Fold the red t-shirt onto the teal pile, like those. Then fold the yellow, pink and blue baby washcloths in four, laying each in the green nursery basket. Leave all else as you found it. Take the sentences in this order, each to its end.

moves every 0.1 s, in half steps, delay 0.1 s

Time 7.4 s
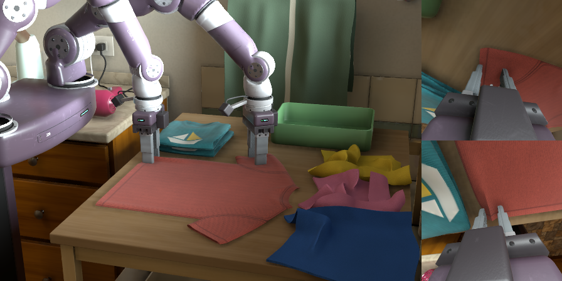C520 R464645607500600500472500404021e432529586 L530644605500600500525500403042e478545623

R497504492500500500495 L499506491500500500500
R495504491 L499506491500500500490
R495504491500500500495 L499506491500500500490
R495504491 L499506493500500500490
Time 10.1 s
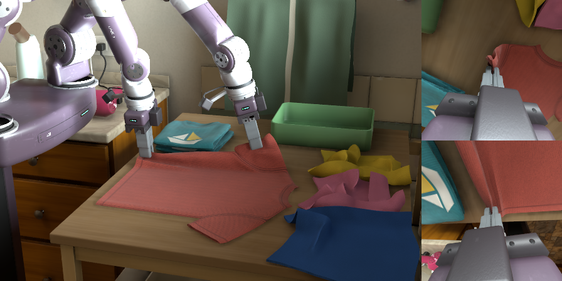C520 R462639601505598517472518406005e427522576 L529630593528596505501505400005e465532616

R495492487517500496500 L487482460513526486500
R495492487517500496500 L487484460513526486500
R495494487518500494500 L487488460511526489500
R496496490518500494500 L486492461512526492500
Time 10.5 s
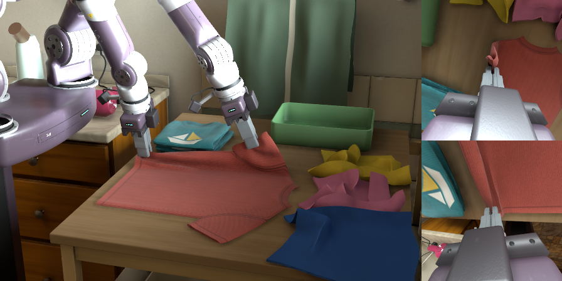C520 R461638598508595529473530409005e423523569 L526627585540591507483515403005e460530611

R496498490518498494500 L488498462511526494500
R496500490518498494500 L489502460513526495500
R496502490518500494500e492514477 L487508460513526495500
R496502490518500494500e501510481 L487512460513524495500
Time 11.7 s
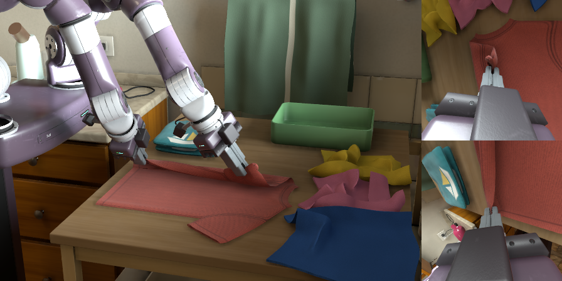C520 R460639592518576562479565427005e420533555 L520634562553584509443544431005e455540595

R497508497510500498500e514514488 L495522487509508499500
R498506499505500498500 L497516492505506498500
L499508497
L497502501
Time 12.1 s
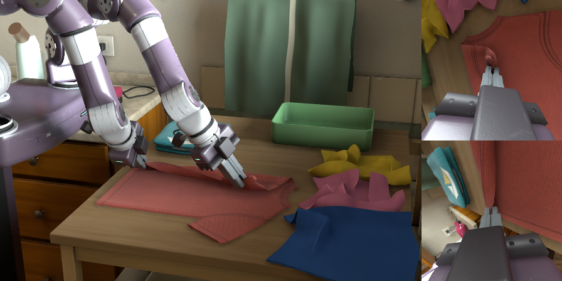C520 R460641591519571568480570432005e422536553 L519639559555583512440549437005e455545591

L497498501500500500500
hold
hold
hold
hold
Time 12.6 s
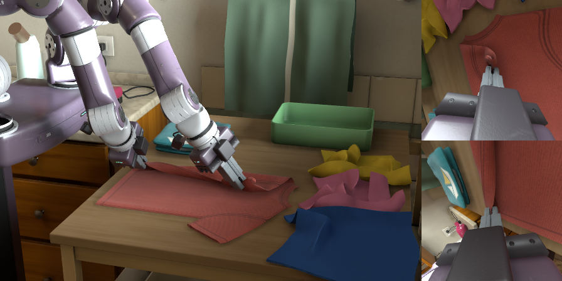C520 R459641592520571568480570432005e422536553 L518640559555583512440550438005e455545591

hold
R498500504 L500498504
hold
L499498502
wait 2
R498494504500500500508 L502496505500500500508
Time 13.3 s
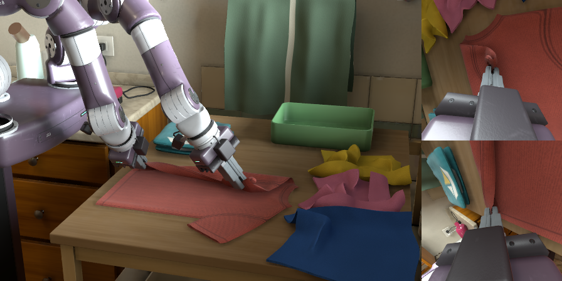C520 R459642592520571568480570432005e422536553 L519640559555583512440550438005e455545591

R501492509500500500521 L505494509500500500521
R502490512 L507492509
R501492509 L505492509
R500494506 L502494505
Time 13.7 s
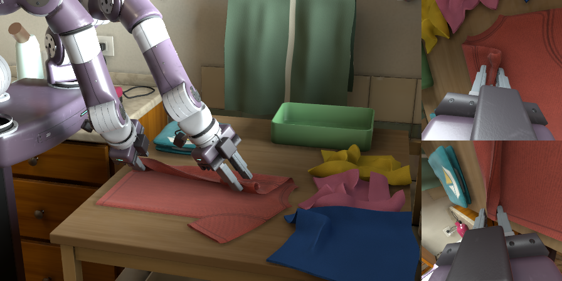C520 R460640593519571568480570432026e422535554 L520639560555583512440550438026e455545592

R499496502
R499498497 L495498496
R497498492 L490498487
R494498484497500501500 L483496480
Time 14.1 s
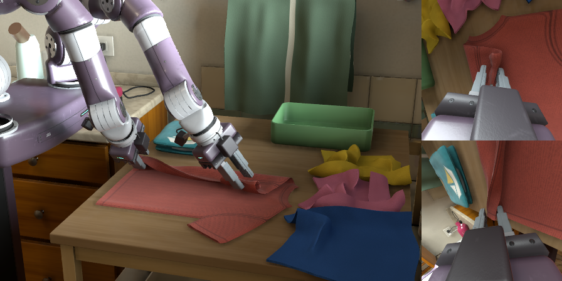C520 R460640593520571568480570432026e421535554 L520638560555583512440550438026e455544592

R492496477496500500500 L476496475
R490496472493500501500e503486488 L473496471e491506490
R488496467492500503500e508482486 L472496473e492506492
R490496463492500503500e504490491 L474494480e485500489
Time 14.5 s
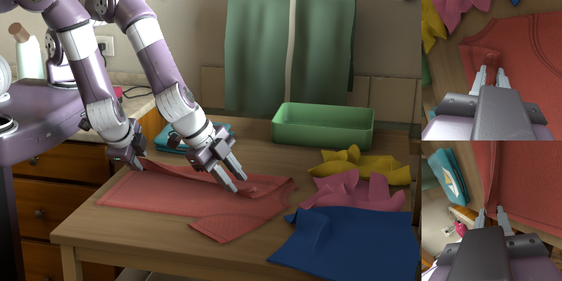C520 R458639589519573566480568430026e421533552 L516638555555583512440550438026e453545589

R488496462490500502500 L475494487
R486492457488500503500 L477492499499498502500
R485488453483500504500 L476490510498496506503
R486482446478500506500 L478484517496492509500
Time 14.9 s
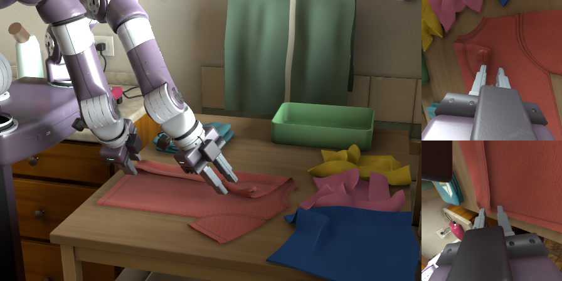C520 R456638580518578561478563426026e420529549 L510637552555583513440549437026e449544588

R486476440473500508500 L476480520495488513500
R487472434470500509500 L477474523491486516500
R485472428470500509500 L476472527490482519504
R485472428470500509500 L475470528488480523500
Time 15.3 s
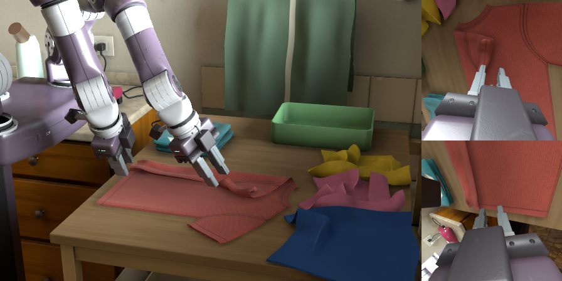C520 R453633567514588546475548416026e415520547 L506633555546588513441541431029e449538591

R488474432470500509503 L474470530487480525500
R494476428472502510500 L474466530487480525500
R499478426473504508505 L477466529485480524505
R505478417473508508500 L477470529485480524500
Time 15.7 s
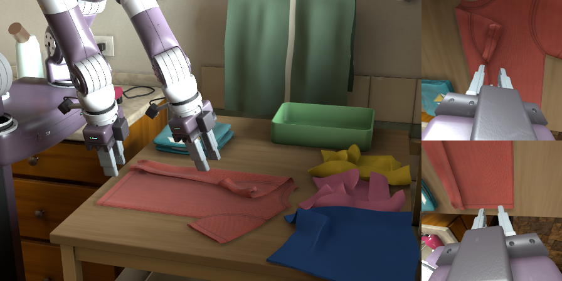C520 R450628551508596528473529408029e412513546 L500627561530595510446525420033e449530598

R510478415472512510505 L479472528486482522500
R515478417475512509500 L483472525485486520500
R517480425477512508503 L486474522487488516500
R514484441482512507500 L487480521490490513500
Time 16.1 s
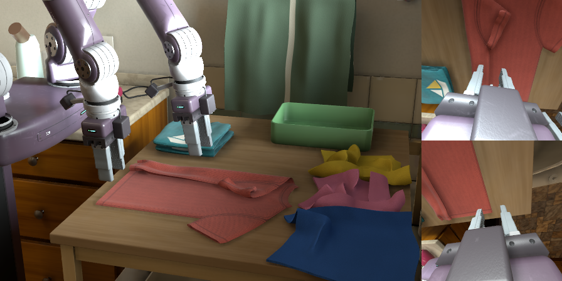C520 R452623534504599510465511407039e412510544 L496621567514599502454508412038e450524605

R512488457485508505500 L489486515493492510503
R506494476490504502500 L494492508
L498496504499498502500
hold
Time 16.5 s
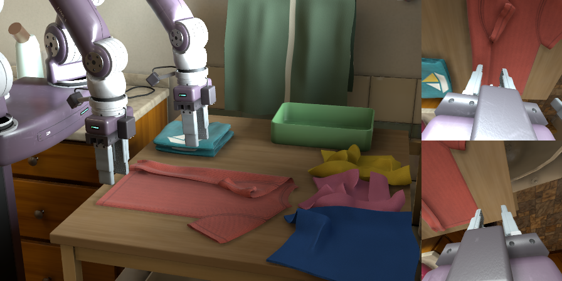C520 R455621524500600501459501409042e414510542 L494619570507600497459500409041e450521609

hold
hold
hold
L513506495497506497500
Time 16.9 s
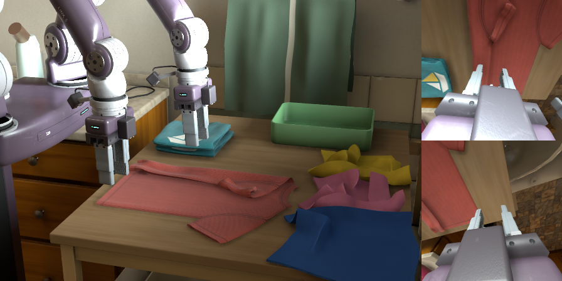C520 R455621524500600500459500409042e414510542 L494619570506600497459500409041e450521609

L527512488497514492503
L536518481496518490500
L543520475492520488500
L545524476492522488500
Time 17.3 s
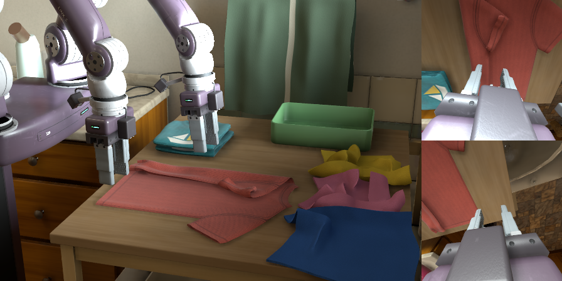C520 R455621524500600500459500409042e414510542 L500622566511599494450500413044e452524608

L547528476492522488500
L544528477492520488500
L539528480491518490503
L530528485492514492500
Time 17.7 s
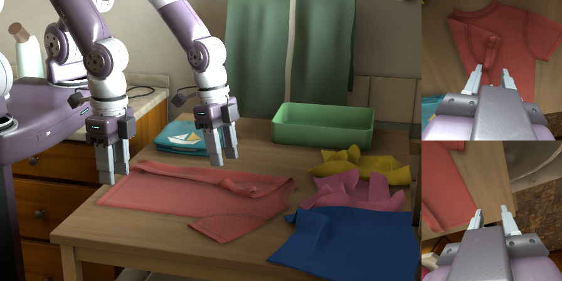C520 R455621524500600500459500409042e414510542 L510628561517598486437500422044e458530605

L524528490496508494500
L515528495497504497500
L507530499
L503530499
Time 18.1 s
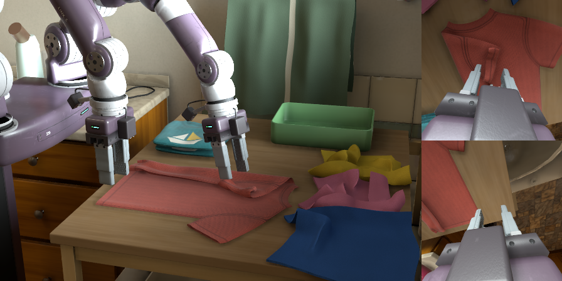C520 R455621524500600500459500409042e414510542 L515634559519597483433500426047e461536604

L502530501
L502524501
L500516500
L492508494
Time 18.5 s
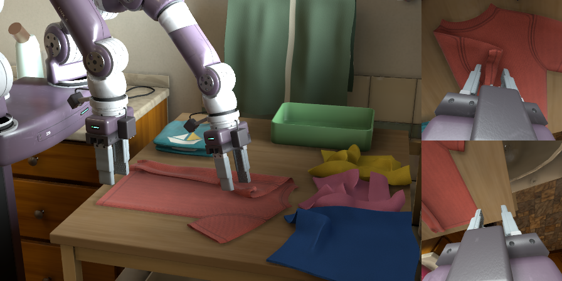C520 R455621524500600500459500409042e414510542 L516640558519597482433500426047e464540602

L484504487
L483500484
L483498484
L483498484
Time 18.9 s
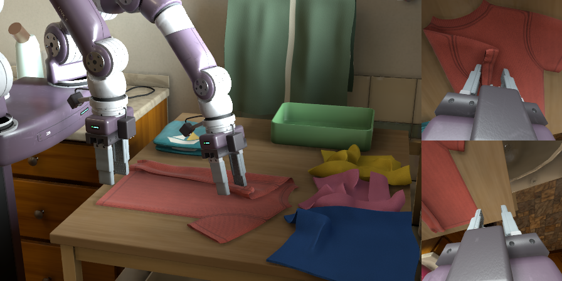C520 R455621524500600500459500409042e414510542 L513641555519597482433500426047e463541601

L483500484
L481500483
L481500483
L483498484
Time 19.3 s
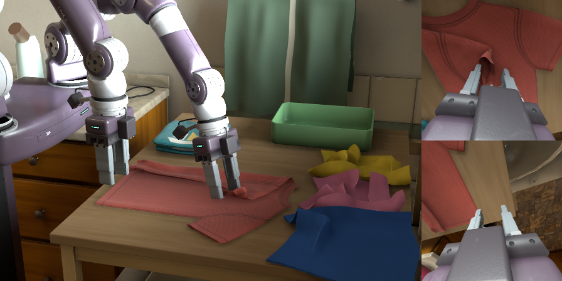C520 R455621524500600500459500409042e414510542 L509642551519597482433500426047e461541598

L483498484
L481498483
L483498484
L484488491502500501500
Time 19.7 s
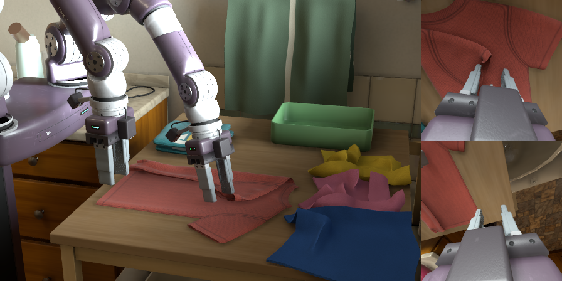C520 R455621524500600500459500409042e414510542 L506642548519597483433500426047e459542596

L486474498503502503500
L484464502504502506500
L481460505506500507500
L478462506506500507500
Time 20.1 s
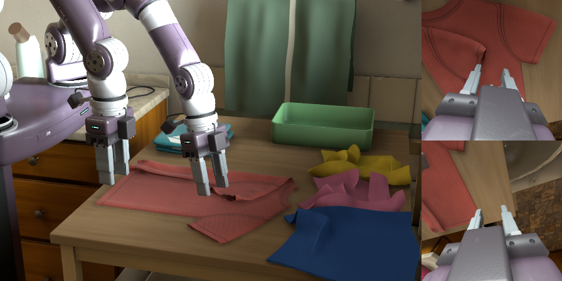C520 R455621524500600500459500409042e414510542 L503636547516598485432500426047e457539596

L473466508506500507500
L469470513506496507500
L464476519506492507497
L458478528506488507500
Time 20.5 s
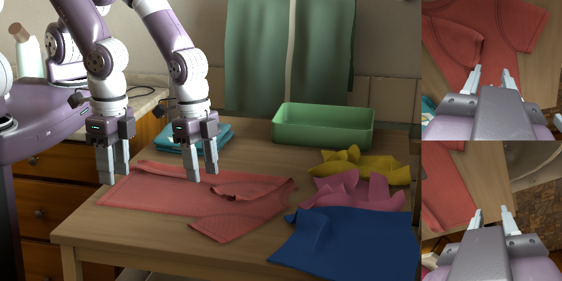C520 R455621524500600500459500409042e414510542 L497630549512599489434500425047e453534597

L452480536507486509500
L448480541507482509500
L447482543505480509497
L450484542506480507500
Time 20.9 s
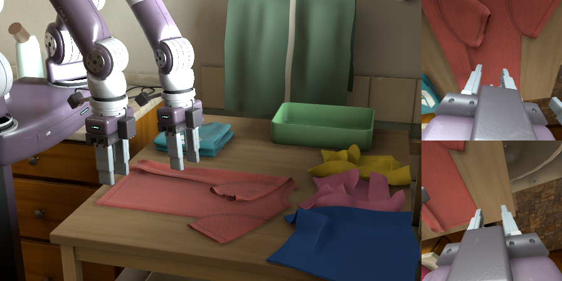C520 R455621524500600500459500409042e414510542 L487626556507600494443500418041e449527600

L453488539506480507500
L463490532504484506500
L472494525502488505500
L485496515
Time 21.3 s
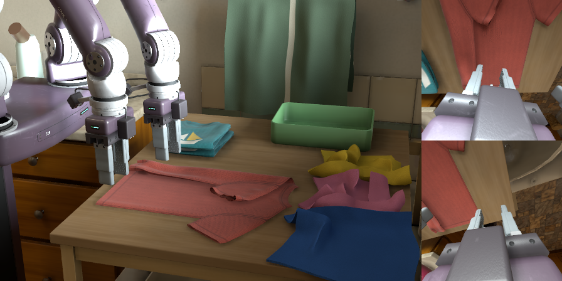C520 R455621524500600500459500409042e414510542 L478624563504600498454500411041e444521605

hold
hold
hold
R518500499500506500500 L495498502
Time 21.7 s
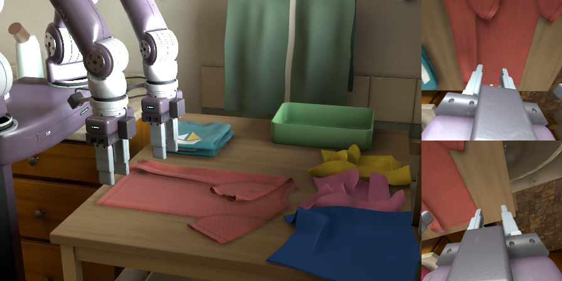C520 R455621524500600500459500409042e414510542 L477624564503600498456500410041e443520606

R539500495500510500500 L491498501
R554504490500514500500 L487498499
R559508488500516500500 L482500497
R566510489500518500500 L474502494500498500500
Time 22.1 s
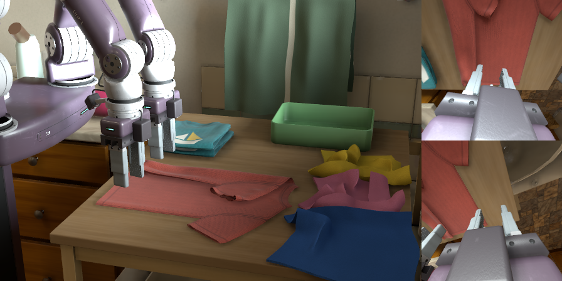C520 R464622522499600500452500412042e419513540 L475624564503600498456500410041e442520605

R570510488501518498500 L466502488500494500497
R572512489499518497500 L458506482501492503500
R572514489499518497497 L449512476501490503500
R569516490501518498500 L443516471501488503500
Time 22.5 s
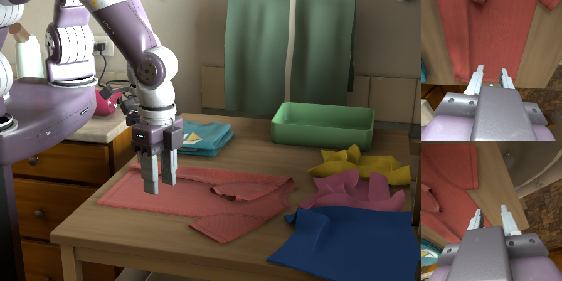C520 R479625519499600500441500420041e430519538 L468625561502600499460500409038e439520604

R565516491501516498500 L440518468501486503500
R556518491499514497500 L440522468500488504500
R548520494498512499500 L444524472498488504500
R540524497498512499500 L456524477499492502500
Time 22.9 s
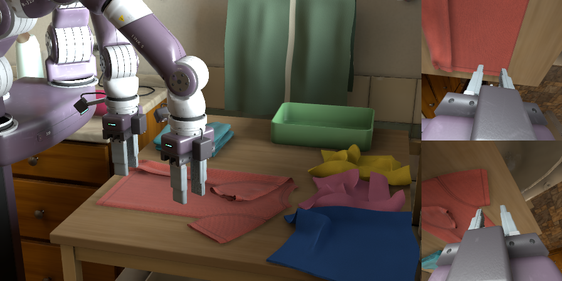C520 R492629517499600500432500427039e440528535 L455630554501600500468500405038e435522598

R538528499499510497500 L465524481499494502500
R533534499499508497500 L473528486
R529536499501506498500 L480532491
R521536502501504498500 L484534496
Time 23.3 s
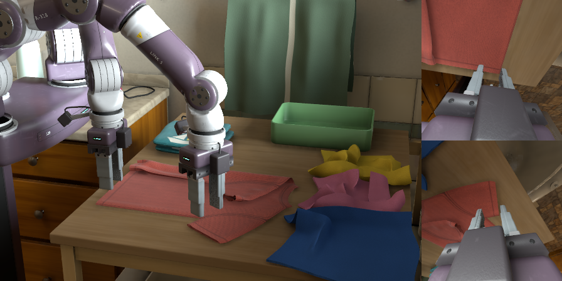C520 R500636516499600500427499432039e446536534 L448636550500600500472500404038e432526593

R514530502499504497500 L490532498
R506524502 L496524500
R501518503 L497518501
R499514502500500500500 L498516504
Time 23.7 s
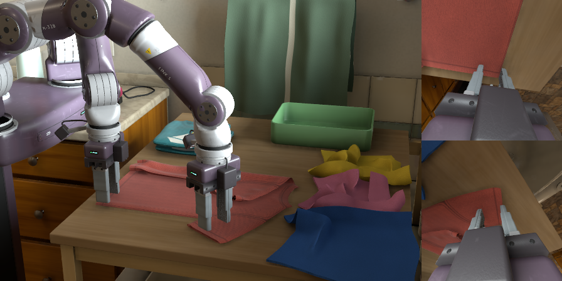C520 R502643516500600500425500434039e450542533 L447642549500600500472500404038e432530590

R499512502 L499514502
R499510502 L499510502
R499506502 L499506502500500500497
R499502502500500500497 L499508502500500500508
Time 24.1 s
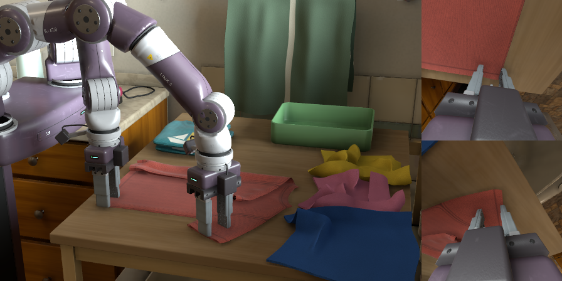C520 R502645516500600500425500434039e451544533 L447644549500600500472500404038e432532588

R499500502500500500509
hold
hold
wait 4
R498502504500500500494 L498504504498500499494
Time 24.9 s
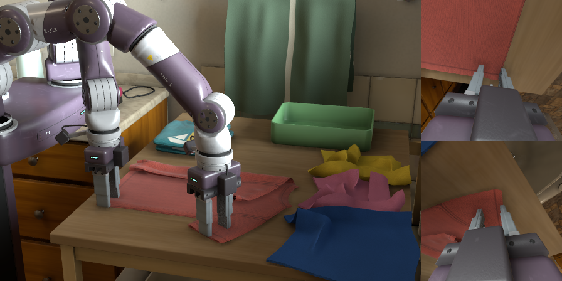C520 R503645516500600500425500434038e451545533 L447644549500600501472501404036e432532588

R502504505500500500490 L500504506498500499490
R502504505 L500504506
R502504505500500500493 L501504509499500502494
R504504506 L501504509
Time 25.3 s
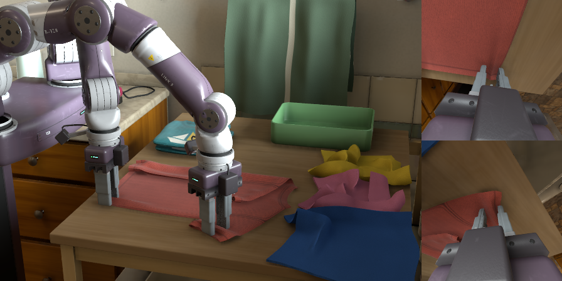C520 R503645516500600500425500434021e451545533 L447644549500600500472500404020e432532589

R503504508500500500495 L501504509500500500495
R501504507 L500504511
R501504507500500500494 L501504509500500500495
R501504507 L501504509
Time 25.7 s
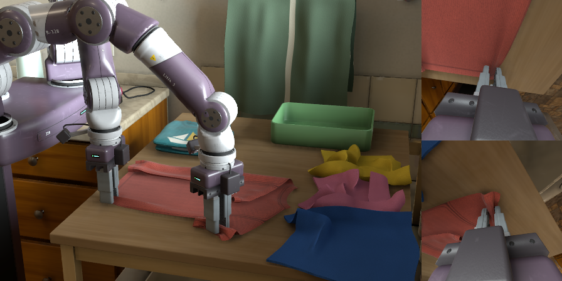C520 R504645517500600500425499434011e452545534 L447644551500600500472500404010e433532589

R502504505500500500497 L501504509500500500497
R504504506 L502504512
R503504508
R503504508 L501504509
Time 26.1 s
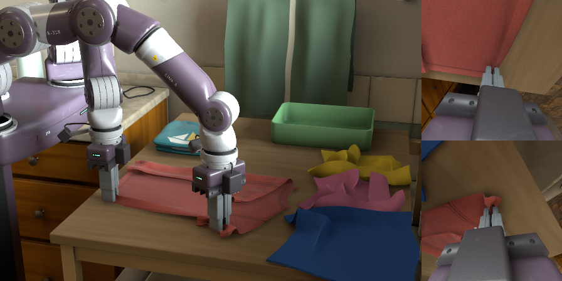C520 R505645518500600499425499434007e452546534 L448644552500600500472500404006e433531590

L501504509
R500504504 L501504509
R500504504
hold
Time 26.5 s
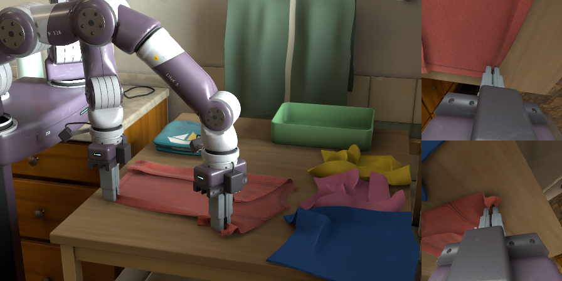C520 R505645518500600499425499434007e453546535 L448644552500600500472500404006e433531590

hold
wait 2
R500494506497496497500 L500500506497500501500
R501484509494492493500 L499494508
R501472513491490492500 L501488509495500502500
